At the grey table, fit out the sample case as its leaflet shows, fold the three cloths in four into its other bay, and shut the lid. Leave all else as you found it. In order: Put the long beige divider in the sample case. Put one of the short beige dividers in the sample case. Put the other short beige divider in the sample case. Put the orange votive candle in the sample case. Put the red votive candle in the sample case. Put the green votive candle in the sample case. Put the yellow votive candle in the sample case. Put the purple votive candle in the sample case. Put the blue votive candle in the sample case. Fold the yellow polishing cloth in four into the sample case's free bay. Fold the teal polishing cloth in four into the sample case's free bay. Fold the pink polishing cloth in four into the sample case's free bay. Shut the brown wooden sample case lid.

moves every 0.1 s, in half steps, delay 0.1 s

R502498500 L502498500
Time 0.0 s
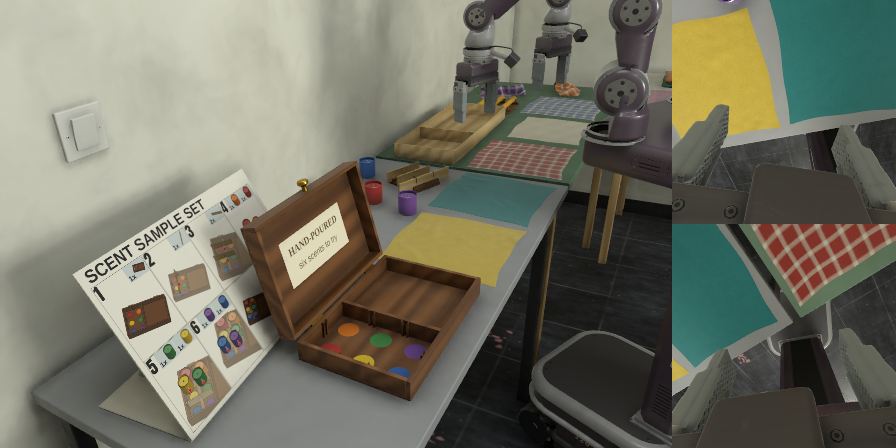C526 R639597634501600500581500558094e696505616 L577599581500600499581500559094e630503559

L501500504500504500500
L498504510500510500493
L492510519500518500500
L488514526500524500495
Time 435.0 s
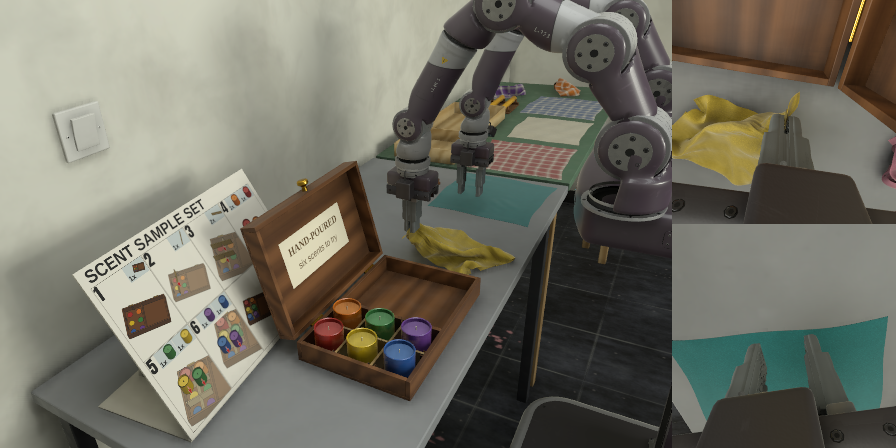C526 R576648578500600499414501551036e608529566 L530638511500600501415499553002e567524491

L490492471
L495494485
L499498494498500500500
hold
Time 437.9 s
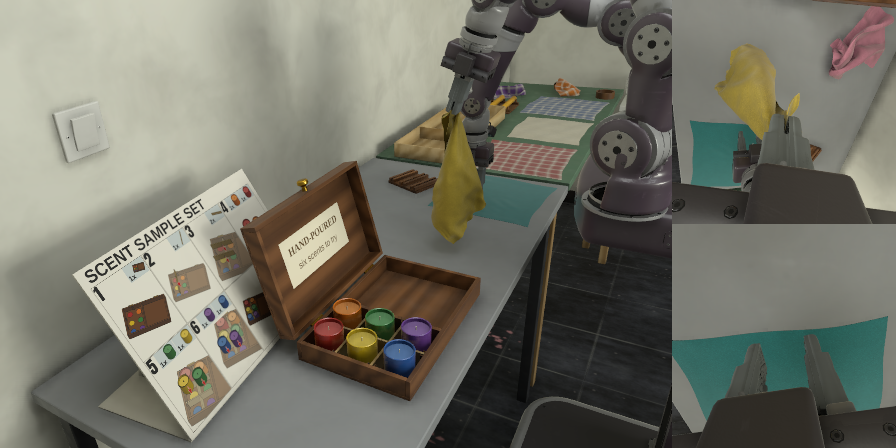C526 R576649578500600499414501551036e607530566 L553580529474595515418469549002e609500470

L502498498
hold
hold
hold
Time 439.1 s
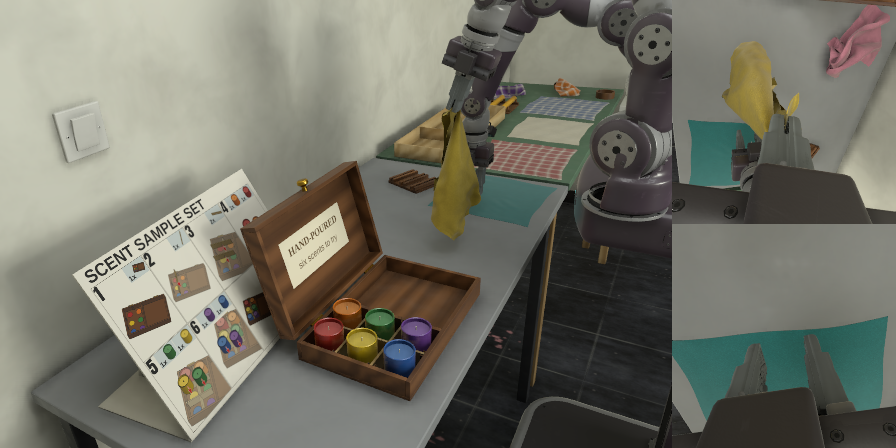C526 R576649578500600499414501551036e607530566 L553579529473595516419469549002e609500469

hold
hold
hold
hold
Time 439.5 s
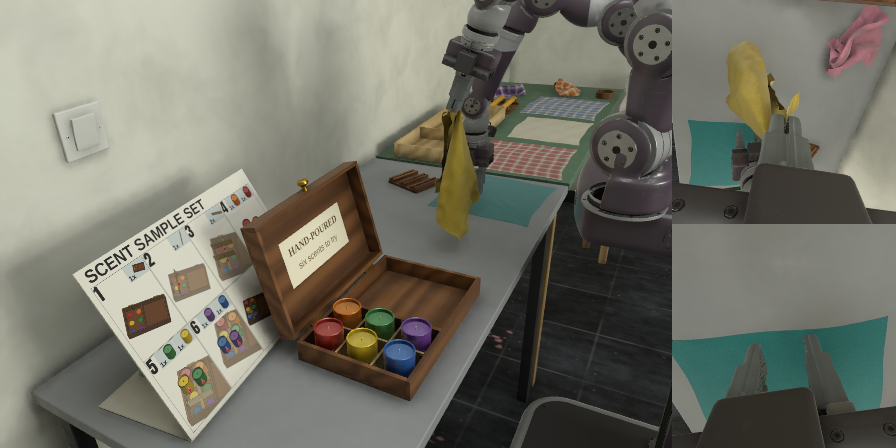C526 R576649578500600499414501551036e607530566 L553579529473595516419469549002e609500469

hold
hold
hold
hold
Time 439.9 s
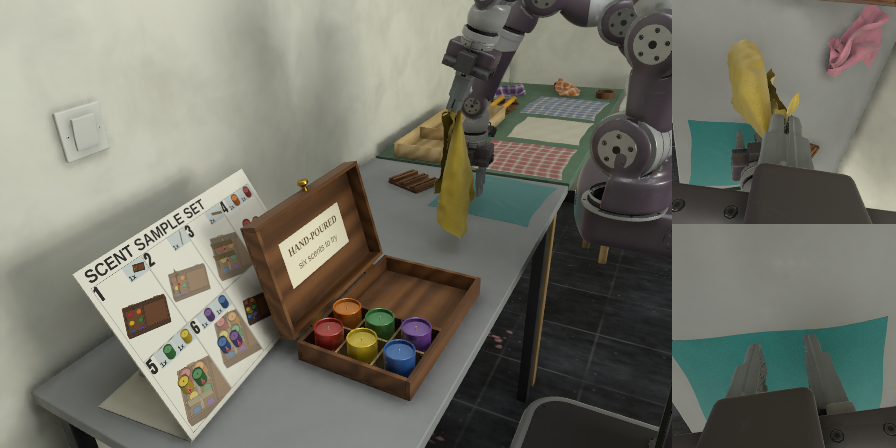C526 R576649578500600499414501551036e607530566 L553579529473595516419469549002e609500469

hold
hold
hold
hold
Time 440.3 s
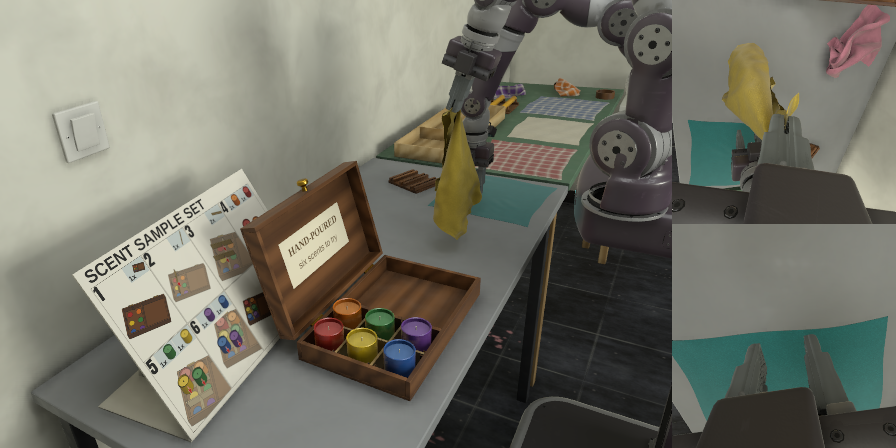C526 R576649578500600499414501551036e607530566 L553579529473595516419469549002e609500469

hold
hold
hold
hold
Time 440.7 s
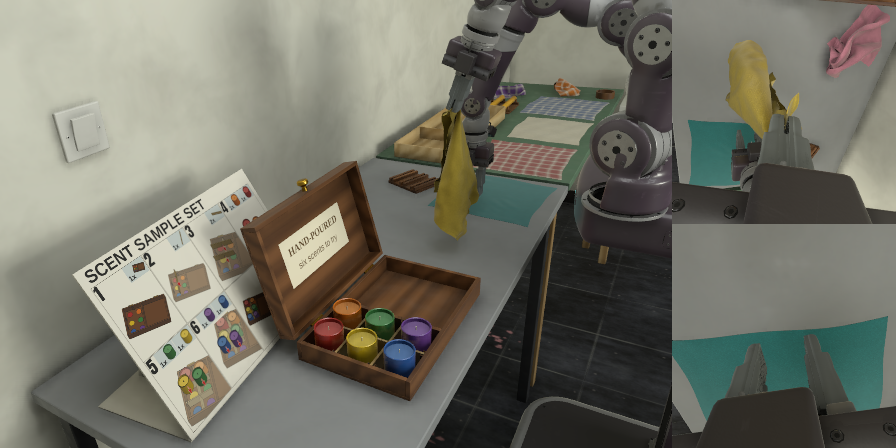C526 R576649578500600499414501551036e607530566 L553579529473595516419469549002e609500469

hold
hold
hold
hold
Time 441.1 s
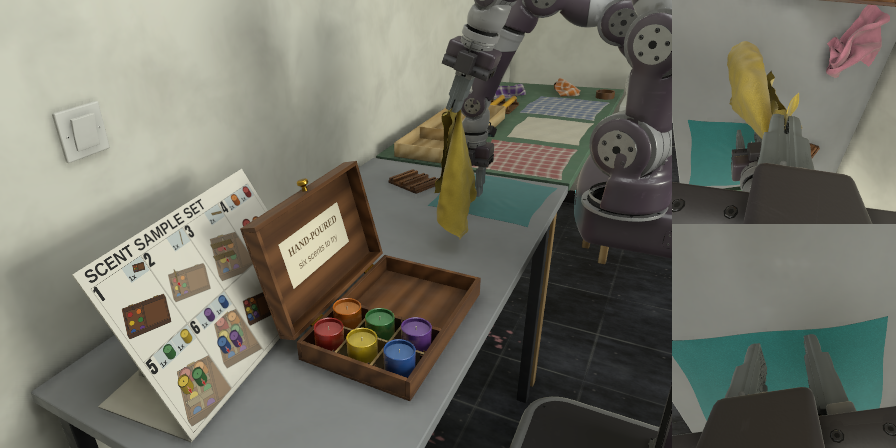C526 R576649578500600499414501551036e607530566 L553579529473595516419469549002e609500469

hold
hold
hold
hold
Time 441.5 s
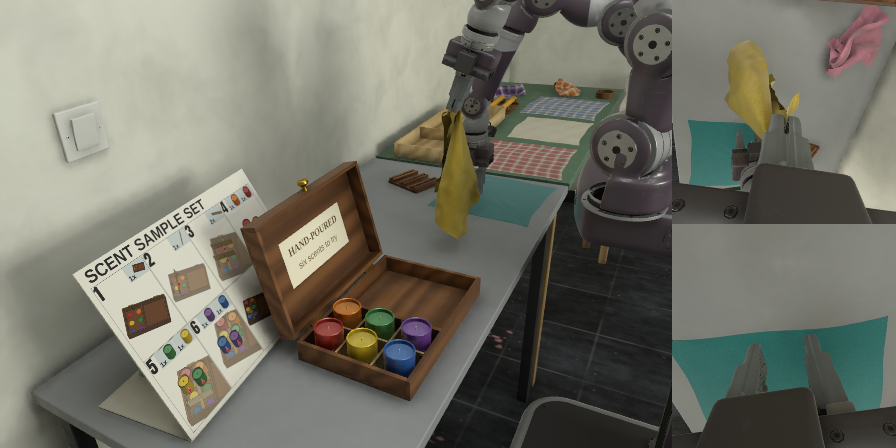C526 R576649578500600499414501551036e607530566 L553579529473595516419469549002e609500469

hold
hold
hold
hold
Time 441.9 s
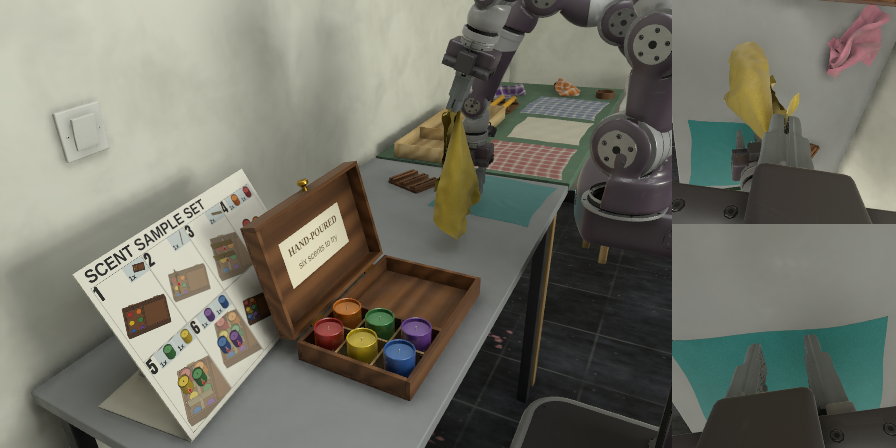C526 R576649578500600499414501551036e607530566 L553579529473595516419469549002e609500469

hold
hold
hold
hold
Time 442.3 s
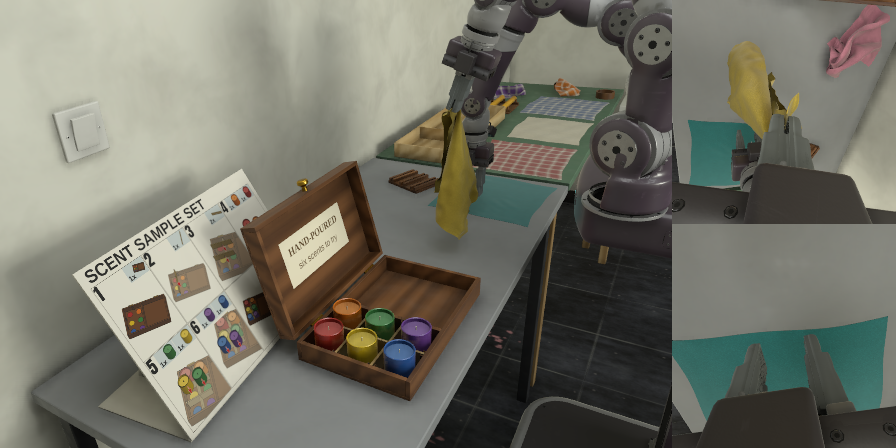C526 R576649578500600499414501551036e607530566 L553579529473595516419469549002e609500469

hold
L502498498498506502500
L502498498495516503500
L500498498493524503500
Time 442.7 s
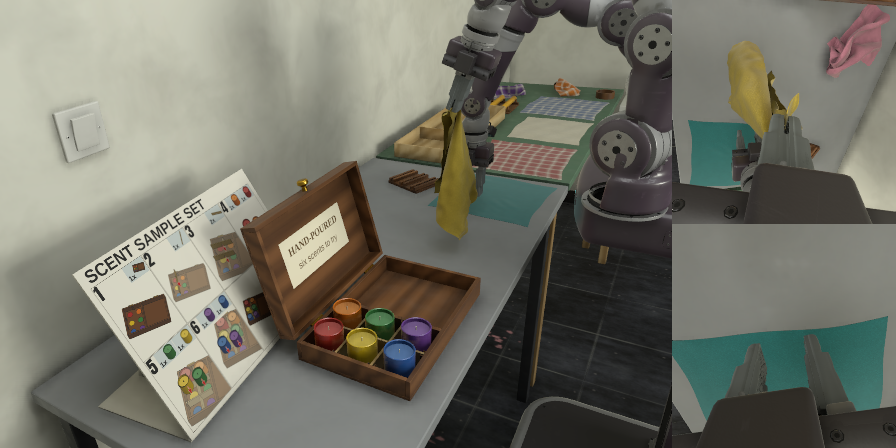C526 R576649578500600499414501551036e607530566 L553579529473595516420469552002e609500469

L501498496491530504500
L501498496491532504500
L500498498491534504500
L498500498490534506500
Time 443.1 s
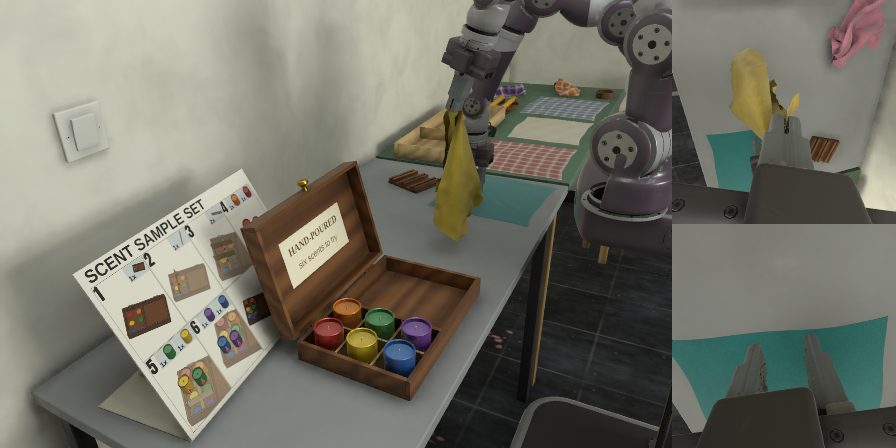C526 R576649578500600499414501551036e607530566 L553579529474595515432471567002e609500469

L498500498492532507500
L500498498492532507500
L500498498490534506500
L500498498491534504500
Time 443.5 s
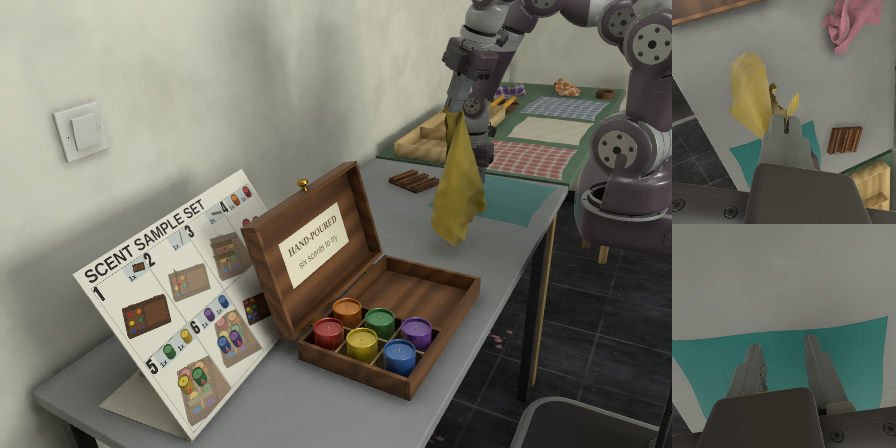C526 R576649578500600499414501551036e607530566 L552579529474595516454474585002e609500469

L500498498491534504500
L501498496491534504500
L501498496490536506500
L500498498490534506500
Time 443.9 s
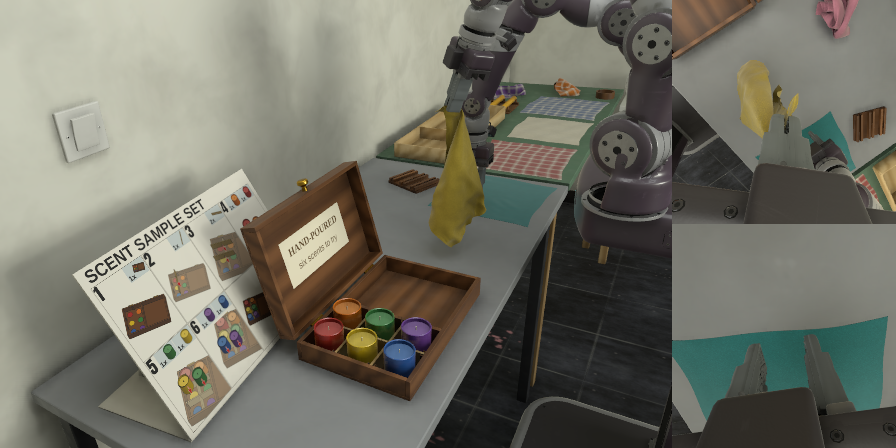C526 R576649578500600499414501551036e607530566 L552579528475596516478479595002e608500469

L500498498490534506500
L500498498490536506500
R501498496498500500500 L500500498490536506500
R501494486493502503500 L500500498491536504500
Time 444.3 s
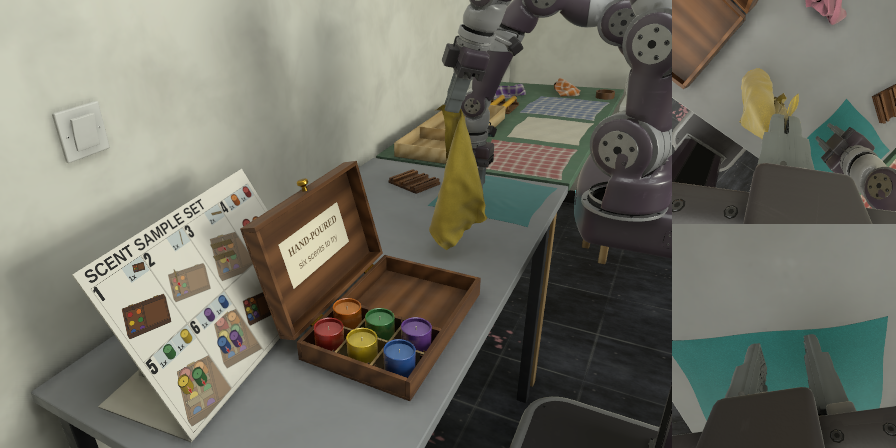C526 R576649578500600498414501551036e607530566 L552579528475596515505485599002e608500470

R501490476490502506500 L501498496491536504500
R500488469488504510500 L501498496491536504500
R501486465486504509497 L501498496490536506500
R499484465486504509500 L500498498490536506500
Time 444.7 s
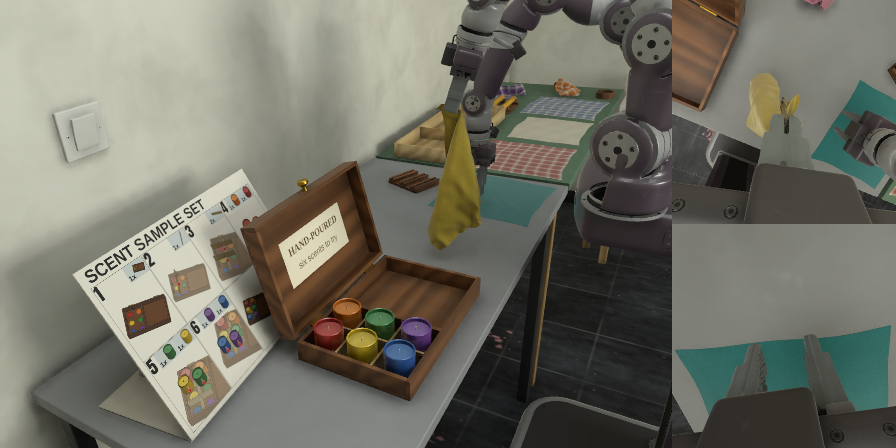C526 R576647574496600493415501553036e609528566 L551579528476596515527492596002e608500470

R499486465484504509500 L500498498492536507500
R499486465483504511500 L498498498492536507500
R499484465485504511500 L498498498490536506500
R501484465486504509500 L500498498491536504500
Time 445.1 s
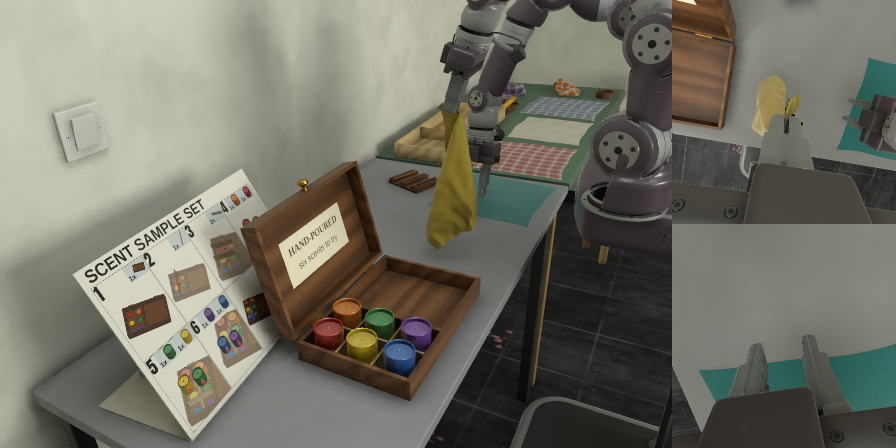C526 R575644566488597481417500556033e613526564 L551579527476596516555500584002e608500470

R501486465484504509500 L500500498491536504500
R499486465483506511500 L500500498491536504500
R499484465485506511497 L500498498490536506500
R501484467485504511500 L500498498492534507500
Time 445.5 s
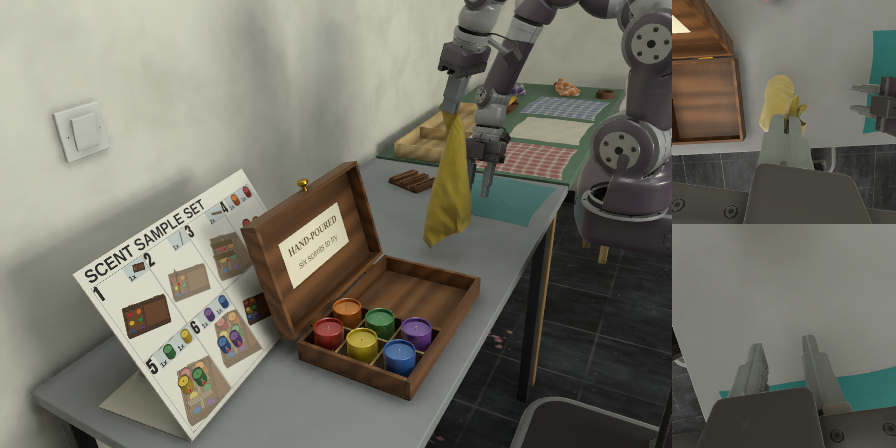C526 R575642559481594473419501559033e616525563 L551580527478596515573506568002e607500470

R501486467486504509500 L500498498492534507500
R500488469486504509500 L500498498490536506500
R499488469485504511500 L500498498491536504500
R498488471485504511500 L500498498491536504500
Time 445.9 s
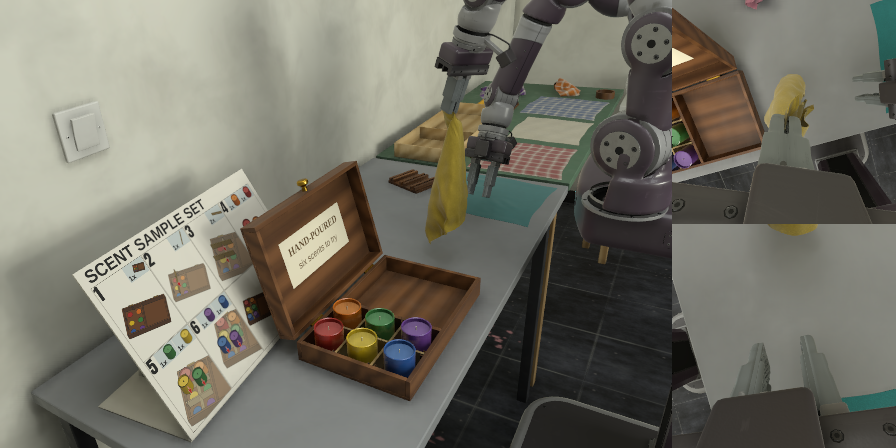C526 R575639552472589463421501561030e621525561 L550580527478596514589514544002e607500471

R498488473485504511500 L501498496491534504500
R498488473487504512500 L501498496490534506500
R500490473487504512500 L500498498492536507500
R499490475485504511500e506508501 L500498498492536507500
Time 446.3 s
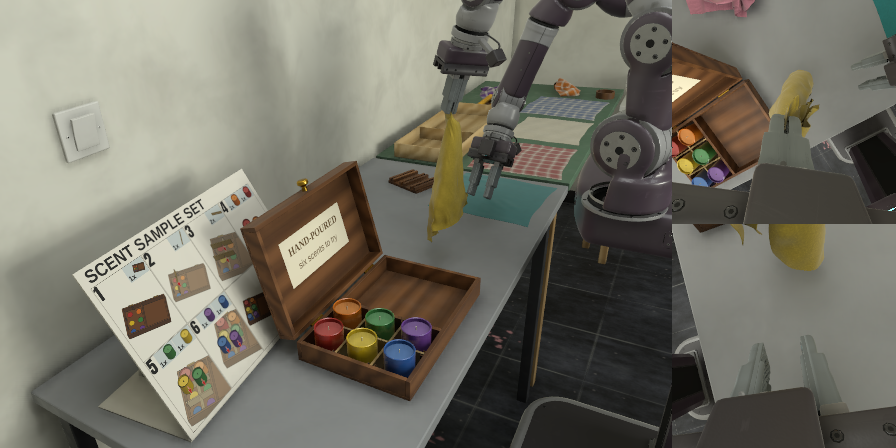C526 R574636546464582456423500564030e624527560 L550579527478597514596519519002e607500471

R497490477485504511500e502508502 L500498498492534507500
R497492477487504512500 L498498498493534505500
R497492475487504512500 L498498498491534504500
R497490475487504512500 L501498496491534504500
